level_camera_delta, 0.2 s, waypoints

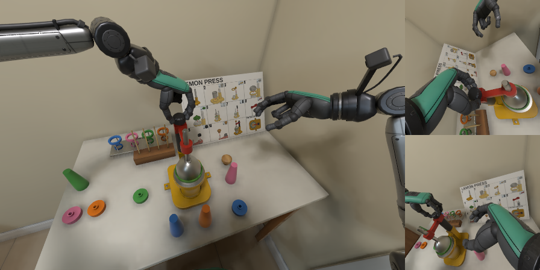R 169 231 316, -82 56 -12, -15 1 99, 53, tips 15 13 125, 23 80 125, 6 80 125, -10 40 66, -21 39 59. L -63 245 338, -1 100 -1, -82 -1 -58, 28, tips 16 -25 124, 24 -67 125, 6 -68 125, -10 -42 56, -22 -41 51. Base. Camera 523, 1 68 73, 100 -1 0

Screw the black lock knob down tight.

R500500500500500500499t500499500i500500500r500500500l501500499 L497501502498553499485t498481494i498510497m500510497r499499499l501501501 B500500500
